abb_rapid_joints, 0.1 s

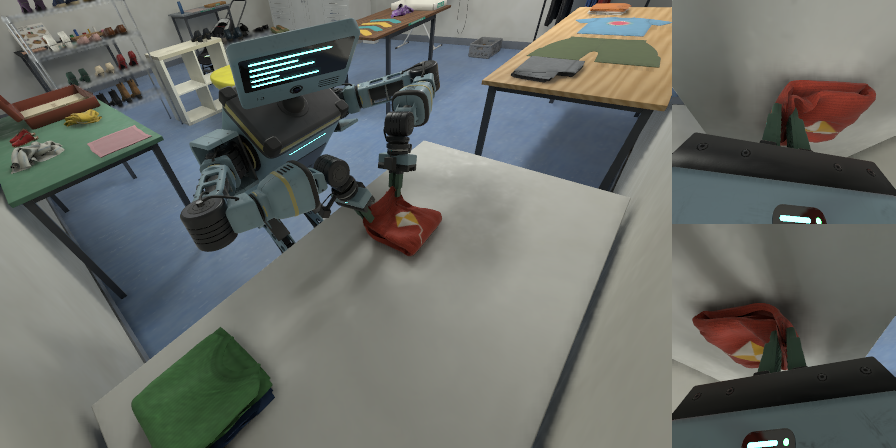R joints 136 40 -93 119 -90 66 -11, 490 -71 60, 21 36 -91, -97 1 -22, 9. L joints 142 40 -100 119 -87 60 -12, 488 71 59, 20 -38 -90, 98 0 22, 9. Torso joints 264. Base. Camera 934 -587 669, -55 49 -67, 73 67 -12
T_ROB_R: MoveAbsJ [135.6,39.9,-92.6,119.1,-90.2,66.3,-11.1], vmax, fine, tool0;
T_ROB_R: g_MoveTo 9.2;
T_ROB_L: MoveAbsJ [141.7,39.8,-99.8,119.2,-86.7,60.4,-12.2], vmax, fine, tool0;
T_ROB_L: g_MoveTo 9.2;
Set_torso [264.5];
Set_base [0.0,0.0,0.0];

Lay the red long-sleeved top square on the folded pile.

T_ROB_R: MoveAbsJ [137.6,39.2,-90.9,116.5,-86.7,68.3,-13.2], vmax, fine, tool0;
T_ROB_R: g_MoveTo 5.2;
T_ROB_L: MoveAbsJ [143.7,39.2,-98.5,116.7,-83.3,62.1,-14.5], vmax, fine, tool0;
T_ROB_L: g_MoveTo 5.4;
Set_torso [262.9];
Set_base [-0.1,0.0,0.0];
